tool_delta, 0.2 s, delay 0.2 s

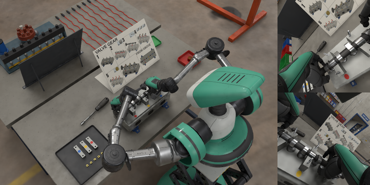R 33 1267 971, -14 98 15, -68 -20 71, 23, tips 15 21 125, 15 73 125, 6 44 74, -10 40 66, -21 39 59. L -110 1271 839, 4 97 -25, 66 -21 -72, 22, tips 15 -21 124, 15 -73 125, 7 -43 74, -10 -41 67, -21 -39 60. Base. Camera 1404, -1 80 61, 100 2 0

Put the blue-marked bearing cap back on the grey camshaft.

R499501495500500500499t500500500i500500500m500500500r500500500l501500500 L500501495500500500501t500500500i500500500m500500500r500500500l500500500 B500500500
